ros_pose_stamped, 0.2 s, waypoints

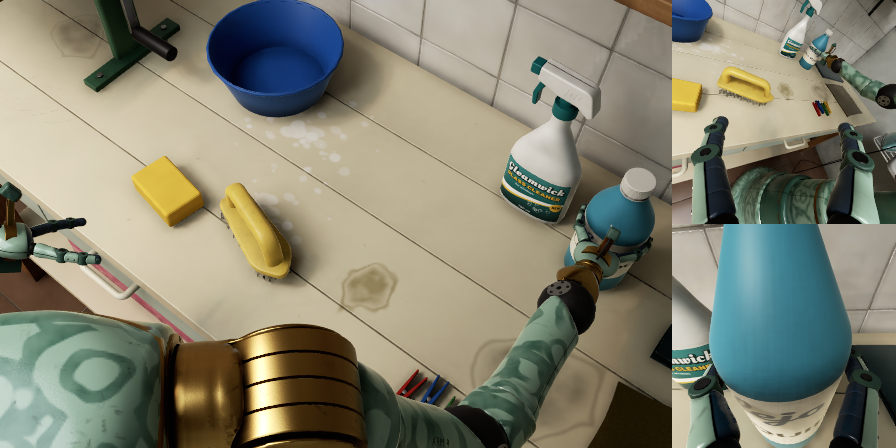R 345 -602 972, 74 -65 -19, -66 -75 0, 77, tips 0 -46 97, 0 43 97. L 333 63 1077, 17 -90 -40, -83 -35 43, 83, tips 0 50 96, 0 -49 97. Camera -157 -186 1812, 55 -5 -84, -10 -99 -1
right_pose: {position: {x: 0.3455, y: -0.6022, z: 0.9722}, orientation: {x: 0.723, y: -0.272, z: 0.595, w: 0.223}}
right_gripper: {position: 0.0773}
right_thumb: {thumb_x: 0.0000, thumb_y: -0.0457, thumb_z: 0.0966}
right_index: {index_x: 0.0000, index_y: 0.0426, index_z: 0.0968}
left_pose: {position: {x: 0.3326, y: 0.0626, z: 1.0766}, orientation: {x: 0.755, y: -0.360, z: 0.325, w: 0.441}}
left_gripper: {position: 0.0832}
left_thumb: {thumb_x: 0.0000, thumb_y: 0.0497, thumb_z: 0.0964}
left_index: {index_x: 0.0000, index_y: -0.0494, index_z: 0.0967}

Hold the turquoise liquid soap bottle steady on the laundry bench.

right_pose: {position: {x: 0.3459, y: -0.6027, z: 0.9746}, orientation: {x: 0.721, y: -0.272, z: 0.596, w: 0.223}}
right_gripper: {position: 0.0628}
right_thumb: {thumb_x: 0.0000, thumb_y: 0.0058, thumb_z: 0.0904}
right_index: {index_x: 0.0000, index_y: -0.0210, index_z: 0.0640}
left_pose: {position: {x: 0.3320, y: 0.0614, z: 1.0767}, orientation: {x: 0.755, y: -0.364, z: 0.324, w: 0.438}}
left_gripper: {position: 0.0824}
left_thumb: {thumb_x: 0.0000, thumb_y: 0.0452, thumb_z: 0.0964}
left_index: {index_x: 0.0000, index_y: -0.0434, index_z: 0.0967}
